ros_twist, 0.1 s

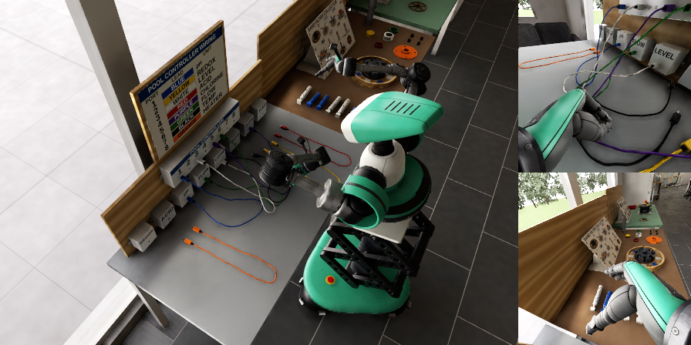R 495 -399 263, 70 1 -71, 1 -100 0, 96, tips 15 -12 123, 21 106 124, 4 106 125, -13 107 122, -28 104 102. L 440 80 26, 59 -11 -80, -18 -98 0, 0, tips 14 -39 124, 17 -50 125, 6 -44 72, -10 -40 64, -21 -39 58. Base. Camera -14 975 1353, 32 -52 -79, -85 -53 0

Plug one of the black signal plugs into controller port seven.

right_twist: {linear: {x: 0.000, y: 0.000, z: 0.000}, angular: {x: 0.00, y: 0.00, z: 0.00}}
right_gripper: {position: 0.096}
right_thumb: {thumb_x: 0.000, thumb_y: 0.000, thumb_z: 0.000}
right_index: {index_x: 0.000, index_y: 0.000, index_z: 0.000}
right_middle: {middle_x: 0.000, middle_y: 0.000, middle_z: 0.000}
right_ring: {ring_x: 0.000, ring_y: 0.000, ring_z: 0.000}
right_little: {little_x: 0.000, little_y: 0.000, little_z: 0.000}
left_twist: {linear: {x: 0.120, y: -0.027, z: 0.058}, angular: {x: 0.00, y: 0.00, z: -0.04}}
left_gripper: {position: 0.007}
left_thumb: {thumb_x: -0.001, thumb_y: 0.060, thumb_z: 0.005}
left_index: {index_x: -0.006, index_y: -0.059, index_z: 0.005}
left_middle: {middle_x: 0.000, middle_y: 0.000, middle_z: 0.011}
left_ring: {ring_x: 0.000, ring_y: 0.000, ring_z: 0.012}
left_little: {little_x: -0.006, little_y: 0.000, little_z: 0.011}
cmd_vel: {linear: {x: 0.000, y: 0.000}, angular: {z: 0.00}}
